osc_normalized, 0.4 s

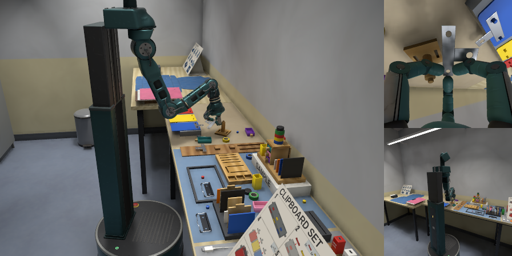R 432 213 880, 0 48 -88, -46 78 43, 15, tips 0 -16 136, 15 9 136, -12 7 135. Base. Camera 461 -1475 1569, -9 91 -40, 99 10 1

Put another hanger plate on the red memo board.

[-0.006, 0.289, 0.018, 0.190, 0.083, -0.392, 1.00, 0.000, 0.000, 0.000, 0.000, 0.000, 0.000, 0.000, 0.000, 0.000, 0.000, 0.000, 0.000]
